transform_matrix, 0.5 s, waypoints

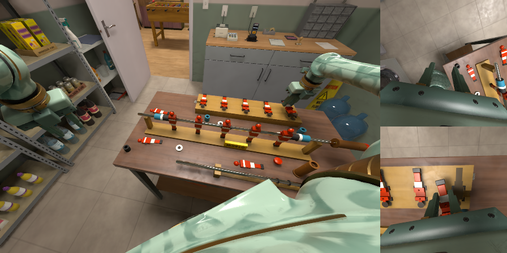R 393 -685 96, 15 -6 -99, -38 -93 0, 22. L 500 218 213, 19 6 -98, 32 -95 0, 42. Base. Head -23 50. Camera 126 -30 519, 59 -25 -77, -39 -92 0
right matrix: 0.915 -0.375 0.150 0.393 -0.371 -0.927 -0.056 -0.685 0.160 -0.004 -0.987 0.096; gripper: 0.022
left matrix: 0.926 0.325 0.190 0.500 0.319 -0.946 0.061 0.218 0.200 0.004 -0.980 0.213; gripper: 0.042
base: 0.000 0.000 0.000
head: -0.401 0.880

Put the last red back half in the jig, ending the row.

right matrix: 0.809 -0.566 0.156 0.390 -0.557 -0.824 -0.103 -0.732 0.187 -0.004 -0.982 0.077; gripper: 0.012
left matrix: 0.927 0.325 0.190 0.500 0.319 -0.946 0.061 0.218 0.199 0.004 -0.980 0.213; gripper: 0.043
